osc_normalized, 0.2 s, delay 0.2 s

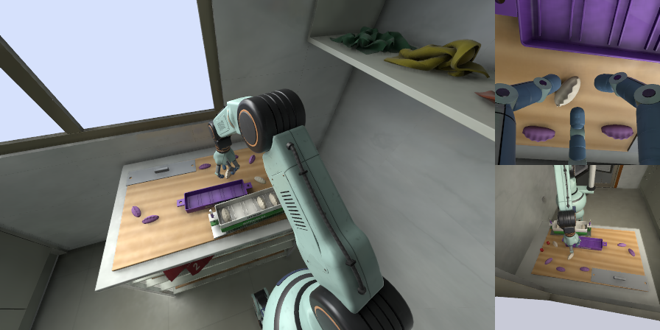R 564 116 904, -2 1 -100, 42 91 0, 42, tips 0 -29 146, 25 15 146, -25 14 147. Base. Camera 44 185 1552, 62 -21 -76, -32 -95 0

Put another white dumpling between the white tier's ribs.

[0.062, -0.015, -0.014, -0.006, 0.005, -0.032, 0.41, 0.000, 0.000, 0.000, 0.000, 0.000, 0.000, 0.000, 0.000, 0.000, 0.000, 0.000, 0.000]
